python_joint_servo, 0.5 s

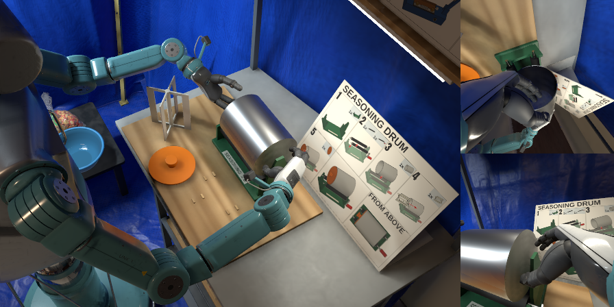R joints 33 25 -12 75 79 -44 -1, 622 -198 154, 19 78 -60, 97 -4 26, 70, tips 15 5 124, 21 89 126, 4 89 125. L joints 43 11 -25 73 75 -59 132, 619 11 209, 45 -86 23, 0 26 96, 35, tips 15 -22 124, 21 -72 126, 4 -72 126. Torso joints 347. Base. Camera 101 -798 1234, 31 51 -80, 86 -50 1
right.servo_j([0.579, 0.435, -0.209, 1.308, 1.375, -0.774, -0.015])
right.gripper.move(0.070)
right.move_thumb(0.015, 0.005, 0.124)
right.move_index(0.021, 0.089, 0.126)
right.move_middle(0.004, 0.089, 0.125)
left.servo_j([0.747, 0.196, -0.439, 1.282, 1.317, -1.024, 2.306])
left.gripper.move(0.035)
left.move_thumb(0.015, -0.022, 0.124)
left.move_index(0.021, -0.072, 0.126)
left.move_middle(0.004, -0.072, 0.126)
torso.move(0.347)
base.move(0.000, 0.000, 0.000)

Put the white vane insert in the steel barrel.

right.move_thumb(0.015, 0.004, 0.124)
right.move_index(0.021, 0.089, 0.125)
right.move_middle(0.004, 0.090, 0.125)
left.servo_j([0.786, 0.315, -0.464, 1.335, 1.315, -1.138, 2.073])
left.gripper.move(0.036)
left.move_thumb(0.015, -0.021, 0.124)
left.move_middle(0.004, -0.073, 0.126)
